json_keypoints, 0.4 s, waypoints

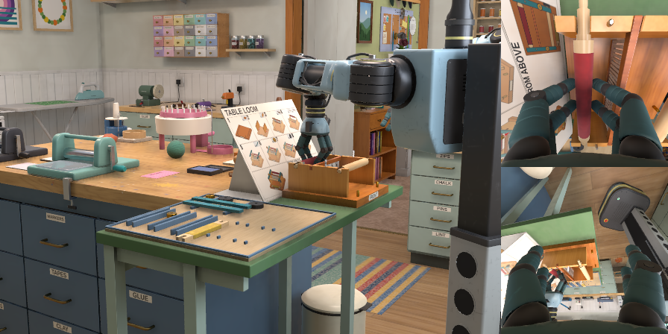R 521 -262 188, -14 46 -88, -95 -30 0, 112, tips 19 -66 131, 19 66 131, -19 66 131, -19 -66 131. L 565 53 99, -1 2 -100, -88 -48 0, 19, tips 19 17 130, 19 -19 131, -19 -18 131, -19 17 131. Base. Camera -1029 1111 435, 87 -46 -18, -46 -89 0
{"right": {"points": [538.5, -317.0, 293.4, 584.0, -242.1, 188.3, 458.4, -281.6, 188.2], "thumb": [18.6, -65.9, 131.1], "index": [18.6, 65.7, 131.2], "middle": [-18.6, 65.7, 131.2], "ring": [-18.6, -65.7, 131.2]}, "left": {"points": [566.2, 51.4, 219.0, 548.0, 44.0, 99.0, 582.3, 62.6, 99.0], "thumb": [18.8, 16.6, 129.8], "index": [18.6, -18.6, 130.9], "middle": [-18.6, -18.4, 131.0], "ring": [-18.6, 17.0, 130.5]}, "base": [0.0, 0.0, 0.000]}

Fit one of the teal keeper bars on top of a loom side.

{"right": {"points": [538.9, -316.8, 293.4, 584.4, -242.0, 188.1, 458.7, -281.5, 188.2], "thumb": [18.6, -65.8, 131.2]}, "left": {"points": [566.5, 51.5, 218.4, 541.0, 40.2, 98.4, 589.9, 66.6, 98.4], "thumb": [18.8, 25.4, 130.7], "index": [18.6, -26.6, 130.9], "middle": [-18.6, -25.4, 131.0], "ring": [-18.6, 26.0, 130.5]}, "base": [-0.1, 0.0, 0.000]}
